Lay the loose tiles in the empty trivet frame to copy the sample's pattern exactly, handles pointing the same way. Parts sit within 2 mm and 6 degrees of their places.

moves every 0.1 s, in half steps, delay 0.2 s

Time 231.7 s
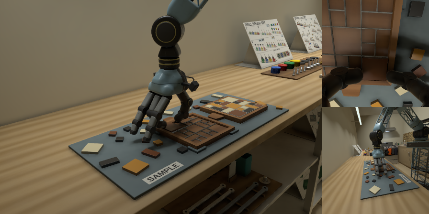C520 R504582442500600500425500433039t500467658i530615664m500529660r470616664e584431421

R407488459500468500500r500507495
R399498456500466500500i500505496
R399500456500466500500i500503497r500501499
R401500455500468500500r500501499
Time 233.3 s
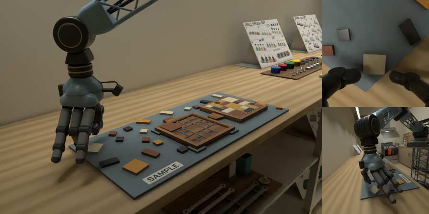C520 R449582417500600500484500401047t500464658i530624657m500534660r470622659e555466410

R501516499
R501528499
R503536500
R501528501
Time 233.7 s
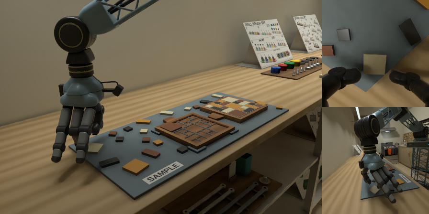C520 R450584417500600499484499401047t500464658i530624657m500534660r470622659e555468411

R500516500
R500508500
hold
hold
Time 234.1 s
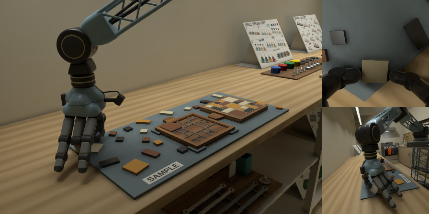C520 R450589417500600499484499401047t500464658i530624657m500534660r470622659e554470411

hold
Rt500503500m500496500r500502498
R500498500t500504500m500495500
Rm500495500
Rt500503500m500495500
